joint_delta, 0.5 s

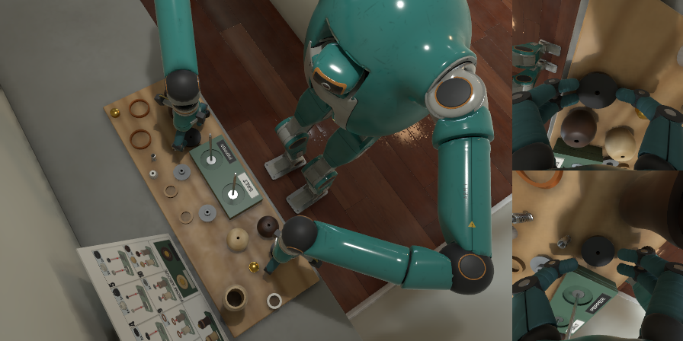R joints 109 46 -107 96 101 -60 -148, 479 -103 45, 0 0 -100, -82 -57 0, 52, tips 0 -35 132, 12 33 133, -12 34 133. L joints 69 72 -68 108 -99 77 72, 438 284 14, 0 -1 -100, 94 34 0, 48, tips 0 33 131, 12 -32 132, -12 -33 132. Torso joints 466. Base. Camera 647 326 1010, -25 -24 -94, -84 54 9

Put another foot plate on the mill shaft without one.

R500500500500500500500501t500500499i500500500m500500500 L532520524520538540504485t500495499i500504499m500505499
